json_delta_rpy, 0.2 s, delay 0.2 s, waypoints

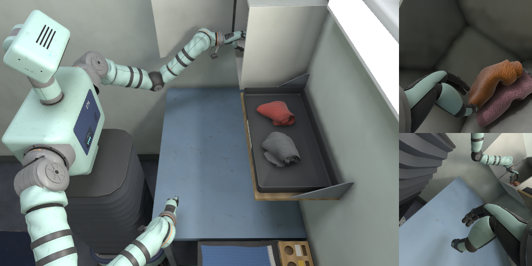R 340 -176 102, 4 20 -98, 18 96 21, 40, tips 13 13 104, 17 65 105, 4 66 105. L 659 447 406, 76 8 -64, -64 -5 -77, 33, tips 12 -17 105, 18 -62 106, 4 -61 105. Base. Camera 468 -588 1072, -2 63 -77, 100 1 -2

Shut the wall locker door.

{"right": {"position": {"x": 0.1, "y": -0.1, "z": 0.0}, "rotation": {"roll": 0.1, "pitch": 0.2, "yaw": 0.3}, "thumb": {"thumb_x": -0.1, "thumb_y": 0.1, "thumb_z": 0.0}, "index": {"index_x": 0.2, "index_y": 0.2, "index_z": -0.2}, "middle": {"middle_x": 0.1, "middle_y": 0.4, "middle_z": 0.0}}, "left": {"position": {"x": -15.7, "y": -0.9, "z": 6.3}, "grip": 0.46, "thumb": {"thumb_x": 0.0, "thumb_y": 2.2, "thumb_z": -0.2}, "index": {"index_x": 0.4, "index_y": -1.3, "index_z": -0.7}, "middle": {"middle_x": 0.0, "middle_y": -2.9, "middle_z": -0.2}}, "base": {"forward": 0.0, "left": -0.1, "turn_left": 0.0}}
